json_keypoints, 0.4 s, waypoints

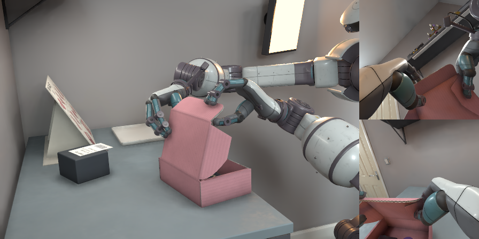R 865 92 1012, 1 70 -72, 96 20 21, 1, tips 22 42 153, 26 62 153, 6 65 152. L 756 191 1076, 92 26 -28, -27 -7 -96, 38, tips 21 -29 153, 30 -88 155, 6 -88 155. Base. Camera 1027 1145 1283, -18 -96 -22, -98 19 -5
{"right": {"points": [863.2, 8.0, 1097.9, 854.8, 89.5, 1009.6, 875.0, 93.7, 1014.1], "thumb": [21.6, 42.1, 152.6], "index": [26.5, 62.1, 152.9], "middle": [6.3, 65.2, 151.6]}, "left": {"points": [644.8, 158.8, 1109.2, 747.6, 188.7, 1047.6, 763.5, 192.5, 1103.7], "thumb": [21.1, -29.0, 153.5], "index": [29.9, -87.9, 154.6], "middle": [6.1, -87.9, 154.5]}, "base": [0.0, 0.0, 0.000]}

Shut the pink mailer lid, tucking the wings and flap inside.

{"right": {"points": [862.9, 8.2, 1096.9, 855.2, 89.7, 1008.6, 874.4, 93.6, 1012.9], "thumb": [27.0, 67.9, 142.7], "index": [28.6, 47.7, 146.5], "middle": [6.9, 55.5, 146.8]}, "left": {"points": [621.5, 273.2, 1129.7, 713.2, 278.2, 1047.2, 740.0, 286.7, 1098.1], "thumb": [21.2, -28.7, 153.4], "index": [29.9, -87.4, 154.5], "middle": [6.1, -87.6, 154.5]}, "base": [-0.1, 0.1, 0.000]}
